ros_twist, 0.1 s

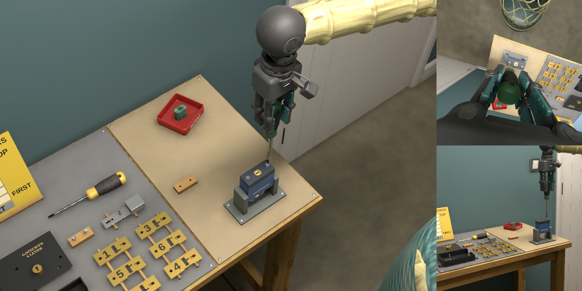R 532 185 302, 0 -1 -100, -33 94 -1, 31. Camera -180 530 1262, 57 -18 -80, -31 -95 0

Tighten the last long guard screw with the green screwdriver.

twist: {linear: {x: -0.004, y: 0.001, z: -0.047}, angular: {x: 0.00, y: 0.00, z: -0.16}}
gripper: {position: 0.017}
